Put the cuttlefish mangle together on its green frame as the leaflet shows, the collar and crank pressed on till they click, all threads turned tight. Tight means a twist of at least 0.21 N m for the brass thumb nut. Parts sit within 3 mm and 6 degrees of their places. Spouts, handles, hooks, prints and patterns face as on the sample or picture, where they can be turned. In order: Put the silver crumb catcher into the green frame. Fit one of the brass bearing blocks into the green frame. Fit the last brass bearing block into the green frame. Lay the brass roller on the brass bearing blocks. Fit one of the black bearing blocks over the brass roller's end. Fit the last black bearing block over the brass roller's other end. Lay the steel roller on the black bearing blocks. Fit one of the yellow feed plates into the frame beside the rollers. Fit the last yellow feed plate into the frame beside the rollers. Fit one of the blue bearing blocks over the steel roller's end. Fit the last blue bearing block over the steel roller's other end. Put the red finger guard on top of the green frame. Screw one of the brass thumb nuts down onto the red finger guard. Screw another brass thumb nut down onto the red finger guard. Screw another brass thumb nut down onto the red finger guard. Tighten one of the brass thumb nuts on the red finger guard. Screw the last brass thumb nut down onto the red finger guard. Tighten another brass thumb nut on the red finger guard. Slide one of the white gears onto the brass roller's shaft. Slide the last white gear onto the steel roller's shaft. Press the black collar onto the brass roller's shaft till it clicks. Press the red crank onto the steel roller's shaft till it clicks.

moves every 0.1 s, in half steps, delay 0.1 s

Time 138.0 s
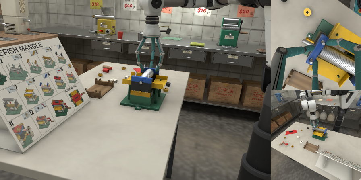C520 R519575524505600500473501404040t500491700i531516699m469516700e595491564

R503498500
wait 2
Rt500506498i500502500m501501500
Rt500502499i500501500m500501500
R503496497t500499500i500499500m499499500
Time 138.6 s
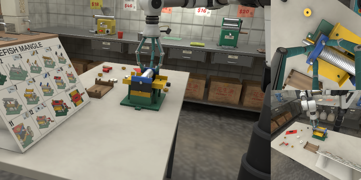C520 R520575525505600500473501404041t500491700i531519699m469519700e595491564

Rt500498500i501498500m498498500
R503490497t500498500i502499500m498499500
R501480499t500498500i503500500m497500500
R501464499t500494500i506502500m495502500
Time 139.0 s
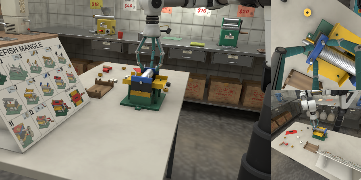C520 R520574524505600500473501404045t500488700i532518699m466518700e596491564

R501448499t500484500i510505500m490506500
R503440497t500475499i513508500m487508499e506504500
R503438497t500475499i512508500m488508499e501508499
R503450497t500485499i506505500m494504500
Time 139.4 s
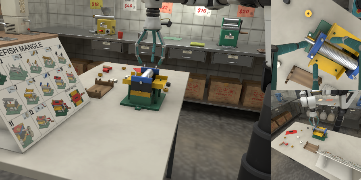C520 R520564524505600500473501404084t500462700i546526700m453526699e596492564

R501466499i501501500m500501500
R501482499t500499500i498499500m503499500
Ri497498500m504498500
Ri496498500m504498500
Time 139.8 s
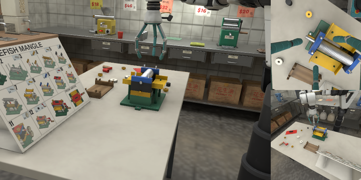C520 R520560524505600500473501404088t500456699i546526699m454526699e596492564

Ri496498500m504498500
Ri496498500m504498500
Ri496498500m504498500
Ri496498500m504498500 B499498500
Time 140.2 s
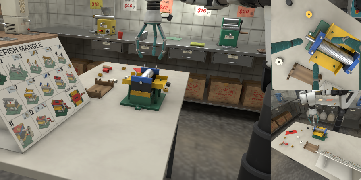C520 R520560524505600500473501404080t500456699i541524700m459524699e596492564

Ri497498500m503498500 B495491502
B491481504
B486471506
B481461507
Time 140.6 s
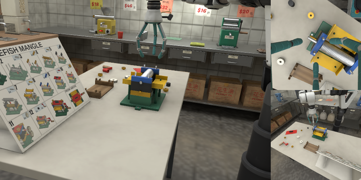C520 R520559530505600500474502403076t500456699i539522700m461522699e596492571

B477454509
B475448510
B474445511
B473444511
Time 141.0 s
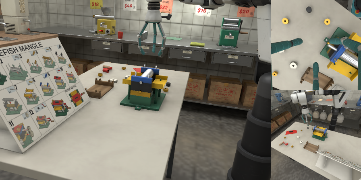C520 R522560552505600500477501403076t500456699i539522700m461522699e597492594

B472444511
B473446510
B475449510
B477454509
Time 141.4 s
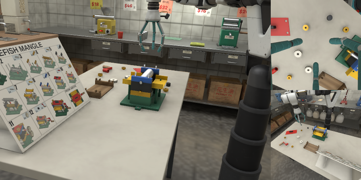C520 R523560576505600500480501402076t500456699i539522700m461522699e597492619

B481461508
B485469506
B489478504
B494489502
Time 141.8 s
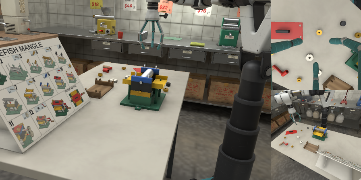C520 R523560589505600500482501402076t500456699i539522700m461522699e596492634

hold
hold
hold
hold
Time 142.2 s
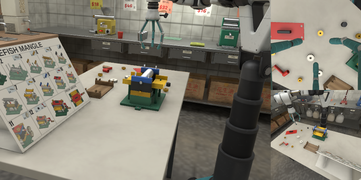C520 R524559588505600501482501402076t500456699i539522700m461522699e596492635

hold
hold
hold
hold
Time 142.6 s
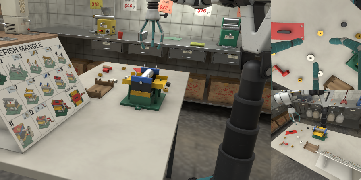C520 R523560589505600500482501402076t500456699i539522700m461522699e596492635

hold
hold
R503486500500498500500t500503500i498499500m502499500
R502480504500490500500t500508500i493496500m507496500
R499490521499462501500t500512500i490494500m510494500
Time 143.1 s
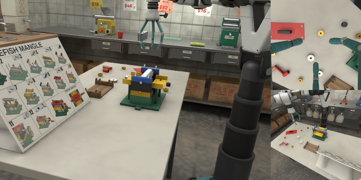C520 R523559590505600500483501402073t500458699i537522700m462522699e596492635

R496512540499432501500t500512500i490494500m510494500
R494532554499412501500t500503499i496498499m504498499e526504502
R492544558499404501500t500509498i488493497m511494497e526506502
R492552558499400501500t500501500i498499500m502499500e526506502
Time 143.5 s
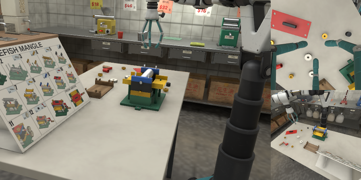C520 R522562597504600501523500403049t500469699i527516699m473516699e600492636

R492554558499400501500t500505499i494497499m506497499e521508501
R494552560499398501500t500497502i503502502m497502502
R492552561497400503500t500498501
R494554560497400503500e516500501
